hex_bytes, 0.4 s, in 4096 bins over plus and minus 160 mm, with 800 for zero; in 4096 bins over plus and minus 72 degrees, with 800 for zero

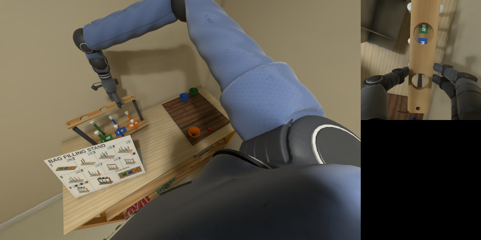R -412 558 562, -5 100 -6, -63 1 78, 52, tips 0 -38 176, 15 37 178, -15 37 178. Base. Head -31 53. Camera 866, 0 80 60, 100 0 0

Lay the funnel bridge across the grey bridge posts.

7EC80B865800800800C10800800800800800800800800800800800800800800
